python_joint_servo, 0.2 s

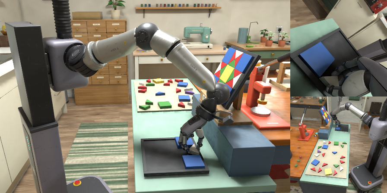R joints 135 48 -43 66 -8 -76 154, 249 -596 829, 13 -8 -99, -84 52 -15, 18, tips 13 23 105, 20 53 105, 5 54 105, -8 36 47. Torso joints 702. Base. Camera -266 -1042 1269, 55 76 -36, 81 -59 0
arm.servo_j([2.356, 0.836, -0.757, 1.156, -0.146, -1.333, 2.685])
arm.gripper.move(0.018)
arm.move_thumb(0.013, 0.023, 0.105)
arm.move_index(0.020, 0.053, 0.105)
arm.move_middle(0.005, 0.054, 0.105)
arm.move_ring(-0.008, 0.036, 0.047)
torso.move(0.702)
base.move(0.000, 0.000, 0.000)

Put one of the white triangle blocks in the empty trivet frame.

arm.move_thumb(0.013, 0.022, 0.105)
arm.move_index(0.020, 0.054, 0.105)
arm.move_middle(0.005, 0.055, 0.105)
